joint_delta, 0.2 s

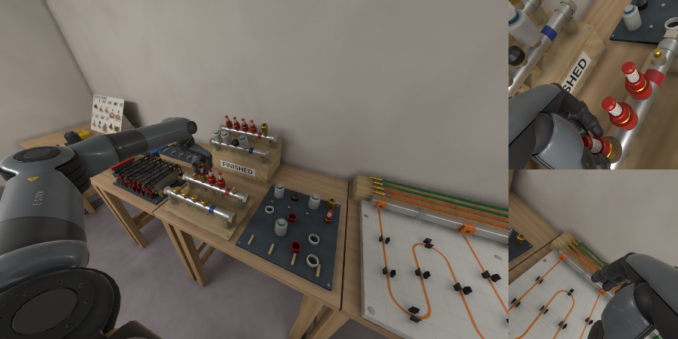R joints 74 138 -42 134 121 -68 27, 402 -364 403, -1 0 -100, 100 0 -1, 96, tips 17 -13 122, 29 106 123, 6 107 125, -18 107 121. L joints 64 83 -68 76 109 -62 -28, 612 478 131, -18 11 -98, -83 52 21, 21, tips 17 -26 124, 25 -64 125, 6 -62 125, -13 -42 57. Torso joints 667. Base. Head 22 36. Camera 132 33 578, 75 30 -58, 37 -93 0

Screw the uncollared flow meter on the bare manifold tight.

R500500500499500500500500 L527548428599386576834505t501503500i500496500m500495500r500500501 B500500500
